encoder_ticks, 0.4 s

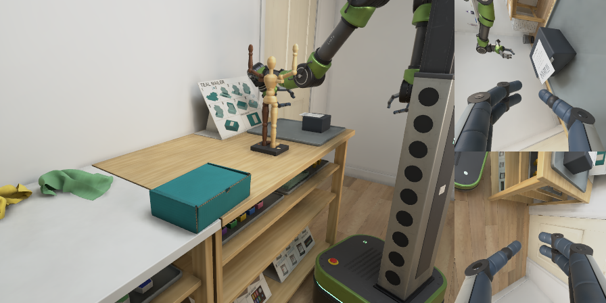R joints 69 -17 126 2 -109 -96, 261 -418 103, 59 31 -74, 66 35 67, 27, tips 0 -23 145, 12 22 147, -12 22 146. L joints -1 32 63 27 -106 -117, 572 52 159, -46 -81 -36, 25 28 -93, 26, tips 0 22 146, 12 -21 147, -12 -21 146. Torso joints 688. Base. Camera -579 1270 436, 77 -54 -32, -58 -82 -1
2831,1851,3487,2073,804,957,27,0,-23,145,12,22,147,-12,22,146,2039,2415,2764,2360,847,721,26,0,22,146,12,-21,147,-12,-21,146,688,0,0,2048

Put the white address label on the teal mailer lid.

2832,1851,3486,2073,804,956,27,0,-23,145,12,22,147,-12,22,146,2044,2463,2477,2478,1014,573,26,0,22,146,12,-22,146,-12,-21,147,688,0,0,2048
